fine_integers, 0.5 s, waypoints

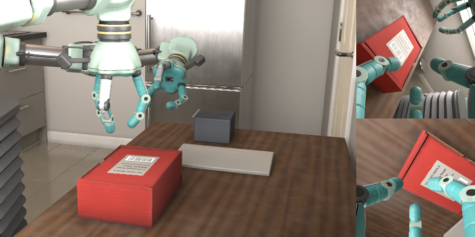R 518 -236 977, 0 0 -100, 25 97 1, 39, tips 0 -27 147, 23 14 147, -24 14 146. L 587 15 970, -25 -91 -34, -9 -33 94, 46, tips 0 31 147, 27 -15 147, -27 -15 147. Base. Camera 629 -1086 1205, 0 97 -25, 100 0 2
51819,-23609,97730,3984,31126,77,3866,0,-2729,14666,2329,1357,14678,-2404,1385,14645,58659,1483,96996,19064,-2527,-1788,4583,0,3071,14668,2704,-1540,14656,-2689,-1527,14676,0,0,0

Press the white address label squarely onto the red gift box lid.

51417,-24915,98453,3982,31158,8,3868,0,-2742,14692,2323,1345,14683,-2378,1358,14635,58713,1449,97109,19059,-2528,-1796,4595,0,3047,14666,2664,-1496,14655,-2660,-1513,14675,1,-8,2
